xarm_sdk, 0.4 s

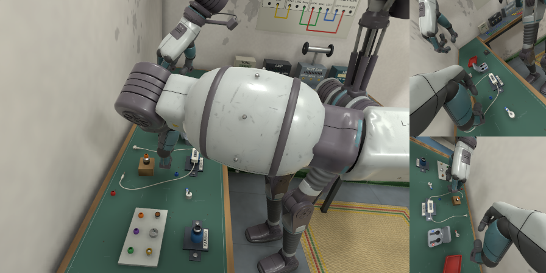R 558 -51 206, -3 -33 -94, 88 45 -18, 14, tips 24 34 133, 26 81 135, 8 54 92. L 607 184 94, 0 -3 -100, 23 97 -3, 11, tips 24 -35 133, 26 -79 135, 9 -54 93. Camera 668 675 489, -25 -80 -55, -97 24 9
right.set_servo_cartesian([557.9, -51.2, 206.3, -169.1, 16.3, 120.0])
right.set_gripper_position(98)
right.move_thumb(24.3, 33.5, 132.6)
right.move_index(25.9, 80.8, 135.0)
right.move_middle(8.4, 54.4, 91.8)
left.set_servo_cartesian([606.7, 184.1, 94.3, -178.2, 0.5, 167.0])
left.set_gripper_position(82)
left.move_thumb(24.3, -34.9, 133.5)
left.move_index(26.1, -79.1, 135.0)
left.move_middle(9.0, -54.4, 92.8)

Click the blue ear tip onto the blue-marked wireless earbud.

right.set_servo_cartesian([551.7, -41.6, 188.2, -166.6, 18.5, 125.3])
right.set_gripper_position(94)
right.move_thumb(24.2, 34.7, 132.7)
right.move_index(26.2, 82.5, 135.2)
right.move_middle(8.4, 54.4, 92.1)
left.set_servo_cartesian([594.3, 146.7, 42.5, -178.0, 0.6, 151.4])
left.set_gripper_position(73)
left.move_thumb(24.5, -36.9, 133.2)
left.move_index(26.2, -79.6, 134.7)
left.move_middle(8.1, -54.4, 92.9)
